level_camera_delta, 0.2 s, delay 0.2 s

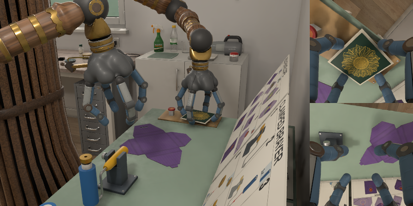R -98 309 771, 18 98 11, 86 -21 47, 80, tips 0 -50 179, 50 0 179, 0 50 179, -50 0 179. L 157 451 1082, 0 100 0, 52 0 85, 100, tips 0 59 179, 61 0 178, 0 -60 179, -59 0 178. Base. Camera 475, -1 35 94, 100 2 0

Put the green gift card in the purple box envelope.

R500500500500500500501t500499500i500500500m500500500r500500500 L500490501500500500485t500494499i492500499m501509498r507500499 B500500500
